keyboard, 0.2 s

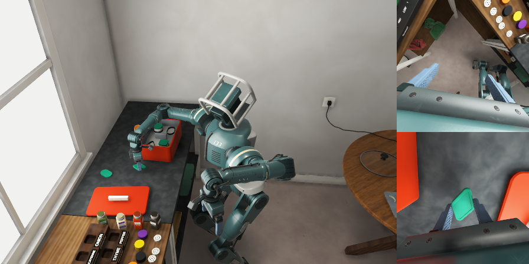R -382 1282 1459, 0 100 0, 26 0 -97, 47. L 28 983 804, 0 100 0, -39 0 92, 110. Base. Camera 1351, -1 58 81, 100 2 0

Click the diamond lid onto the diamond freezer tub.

R> d6 r49 w14 e6 x10
